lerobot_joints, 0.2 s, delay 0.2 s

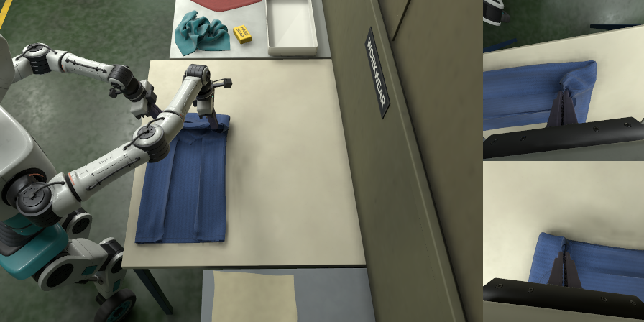R joints 92 17 -103 42 -87 81 74, 657 -234 80, 9 -11 -99, -75 -66 0, 5. L joints 78 7 -83 78 69 -71 22, 543 -96 80, 26 -31 -91, 75 66 0, 2. Torso joints 340. Base. Camera 42 -910 1310, 39 34 -85, 66 -75 0
{"right_j1.pos": 91.9, "right_j2.pos": 16.5, "right_j3.pos": -103.4, "right_j4.pos": 41.5, "right_j5.pos": -87.0, "right_j6.pos": 80.6, "right_j7.pos": 73.8, "right_grip.pos": 4, "left_j1.pos": 78.4, "left_j2.pos": 6.7, "left_j3.pos": -82.7, "left_j4.pos": 77.8, "left_j5.pos": 68.8, "left_j6.pos": -70.9, "left_j7.pos": 22.5, "left_grip.pos": 1, "t1.pos": 339.6, "forward.pos": 0.0, "left.pos": 0.0, "turn_left.pos": 0.0}

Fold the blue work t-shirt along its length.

{"right_j1.pos": 91.4, "right_j2.pos": 13.6, "right_j3.pos": -102.9, "right_j4.pos": 37.8, "right_j5.pos": -86.7, "right_j6.pos": 80.6, "right_j7.pos": 71.9, "right_grip.pos": 2, "left_j1.pos": 78.2, "left_j2.pos": 8.5, "left_j3.pos": -82.5, "left_j4.pos": 79.4, "left_j5.pos": 68.5, "left_j6.pos": -71.2, "left_j7.pos": 23.3, "left_grip.pos": 2, "t1.pos": 339.6, "forward.pos": -0.2, "left.pos": 0.0, "turn_left.pos": -0.1}
